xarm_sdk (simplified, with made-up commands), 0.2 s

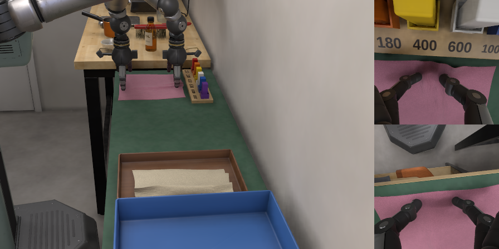R 425 84 18, 1 1 -100, 19 98 1, 51, tips 0 -35 145, 23 103 129, 0 34 147, -23 103 129. L 628 46 18, 2 0 -100, -17 -99 0, 28, tips 0 13 145, 23 -103 129, 0 -33 146, -23 -103 129. Base. Camera 238 -1395 664, 25 83 -49, 96 -27 3
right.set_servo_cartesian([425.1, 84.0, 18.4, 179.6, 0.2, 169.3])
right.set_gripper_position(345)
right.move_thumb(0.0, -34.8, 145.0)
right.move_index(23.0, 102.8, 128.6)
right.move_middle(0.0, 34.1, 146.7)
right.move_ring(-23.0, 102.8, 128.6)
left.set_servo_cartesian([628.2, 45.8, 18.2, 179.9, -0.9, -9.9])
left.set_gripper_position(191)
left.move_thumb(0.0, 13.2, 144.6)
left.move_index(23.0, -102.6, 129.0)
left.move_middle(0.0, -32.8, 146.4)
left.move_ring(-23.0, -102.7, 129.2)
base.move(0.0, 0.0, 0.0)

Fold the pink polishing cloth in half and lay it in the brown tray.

right.set_servo_cartesian([424.7, 83.9, 14.5, 179.6, 0.1, 169.2])
right.set_gripper_position(358)
right.move_thumb(0.0, -35.6, 144.9)
right.move_middle(0.0, 34.4, 146.7)
left.set_servo_cartesian([628.6, 49.1, 14.2, 180.4, -0.8, -9.7])
left.set_gripper_position(128)
left.move_thumb(0.0, 3.1, 141.8)
left.move_index(23.0, -102.8, 128.8)
left.move_middle(0.0, -33.8, 146.8)
base.move(0.1, 0.1, 0.0)
